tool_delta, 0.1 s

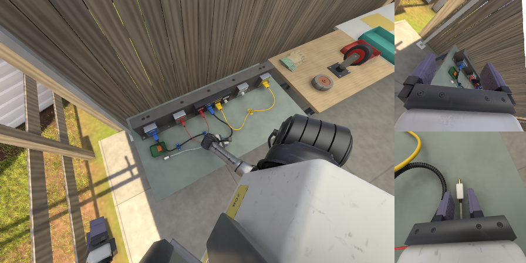R 184 875 255, 69 71 17, 24 0 -97, 30. L -361 557 -151, -52 24 82, 50 -70 52, 94. Base. Head -57 69. Camera 898, 0 93 36, 100 0 0

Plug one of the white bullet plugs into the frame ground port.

R508500508 L500500500 B500500500 E501500
